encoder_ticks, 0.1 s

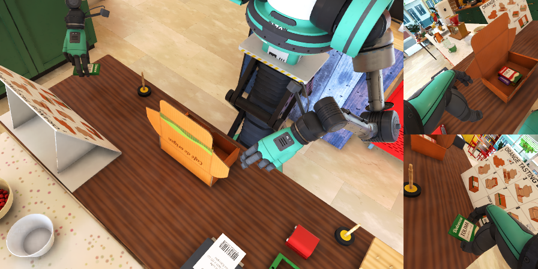R joints 60 78 -71 65 126 -59 -72, 472 -523 974, 2 0 -100, 72 69 2, 50, tips 15 12 124, 24 77 126, 6 77 125, -10 41 57, -22 41 52. L joints 18 38 -7 123 57 -87 16, 436 179 1063, -10 -24 -97, -93 36 1, 72, tips 15 -3 124, 24 -90 126, 6 -90 125, -10 -40 66, -21 -39 59. Torso joints 360. Base. Camera 913 310 1750, -50 -34 -80, -63 78 6
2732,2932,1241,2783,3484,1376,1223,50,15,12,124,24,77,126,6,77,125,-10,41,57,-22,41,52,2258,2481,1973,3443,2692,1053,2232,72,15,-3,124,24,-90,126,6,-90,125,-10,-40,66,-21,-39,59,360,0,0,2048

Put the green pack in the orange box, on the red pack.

2779,2970,1272,2872,3433,1319,1305,35,16,28,122,23,69,125,6,69,123,-10,42,56,-21,41,52,2259,2480,1972,3441,2692,1054,2231,72,15,-3,124,24,-90,126,6,-91,125,-10,-40,66,-21,-39,59,360,0,0,2048
